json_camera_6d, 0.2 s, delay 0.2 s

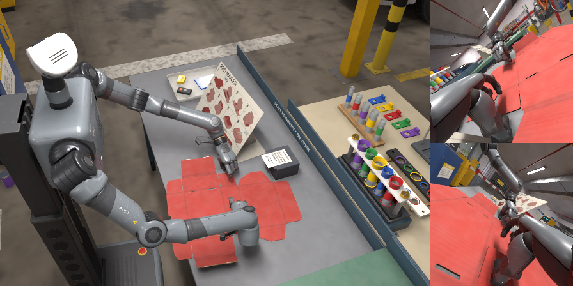R 81 288 1583, -4 35 93, -10 -93 35, 30, tips 17 14 108, 27 78 109, 6 44 75, -13 41 66. L 59 137 1746, 16 86 48, -44 -37 82, 29, tips 18 -15 108, 27 -78 109, 6 -44 75, -13 -40 66. Base. Camera 1353, 0 -70 -71
{"right": {"position": [0.081, 0.288, 1.583], "rotation": [-0.994, 0.083, -0.074, -0.104, -0.932, 0.347], "gripper": 0.030, "thumb": [0.017, 0.014, 0.108], "index": [0.027, 0.078, 0.109], "middle": [0.006, 0.044, 0.075], "ring": [-0.013, 0.041, 0.066]}, "left": {"position": [0.059, 0.137, 1.746], "rotation": [-0.885, 0.343, -0.316, -0.436, -0.369, 0.821], "gripper": 0.029, "thumb": [0.018, -0.015, 0.108], "index": [0.027, -0.078, 0.109], "middle": [0.006, -0.044, 0.075], "ring": [-0.013, -0.040, 0.066]}, "base": [0.000, 0.000, 0.000]}

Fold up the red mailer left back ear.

{"right": {"position": [0.083, 0.294, 1.589], "rotation": [-0.994, 0.083, -0.077, -0.104, -0.937, 0.334], "gripper": 0.033, "thumb": [0.015, 0.010, 0.107], "index": [0.026, 0.077, 0.109], "middle": [0.006, 0.044, 0.075], "ring": [-0.013, 0.041, 0.066]}, "left": {"position": [0.063, 0.152, 1.733], "rotation": [-0.886, 0.338, -0.318, -0.434, -0.362, 0.825], "gripper": 0.030, "thumb": [0.017, -0.014, 0.108], "index": [0.027, -0.078, 0.109], "middle": [0.006, -0.044, 0.075], "ring": [-0.013, -0.041, 0.067]}, "base": [0.000, 0.000, 0.001]}
